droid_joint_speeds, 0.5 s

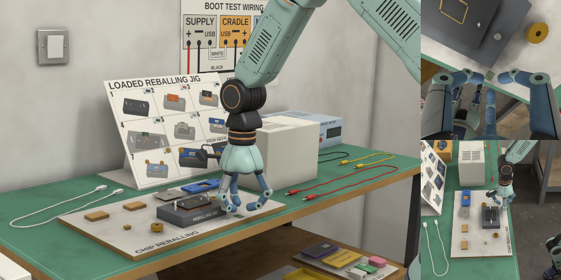R joints 15 34 107 3 32 91, 449 -123 28, -1 0 -100, -31 -95 0, 27, tips 0 -21 132, 19 11 132, -19 10 132. Torso joints 287. Camera -38 959 445, 45 -87 -22, -88 -47 2

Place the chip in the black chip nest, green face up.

[0.00, 0.07, 0.00, 0.02, -0.08, -0.02, 0.81, 0.000, 0.000, 0.000, 0.000, 0.000, 0.000, 0.000, 0.000, 0.000, 0.000]
